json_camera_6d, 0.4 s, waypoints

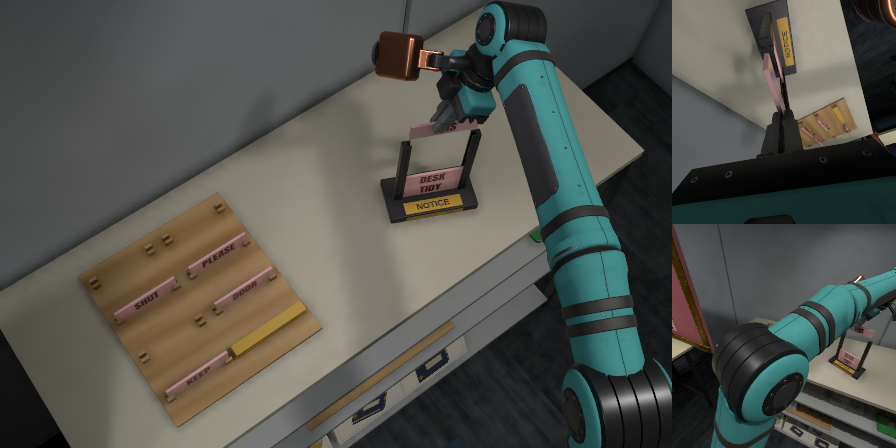R 171 -168 1436, -37 49 79, 21 87 -45, 4. Camera 2244, 2 -46 -89
{"arm": {"position": [0.171, -0.168, 1.436], "rotation": [0.904, 0.001, 0.428, 0.211, 0.869, -0.447], "gripper": 0.004}}

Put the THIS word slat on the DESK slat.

{"arm": {"position": [0.170, -0.144, 1.483], "rotation": [0.903, 0.002, 0.429, 0.211, 0.869, -0.447], "gripper": 0.000}}
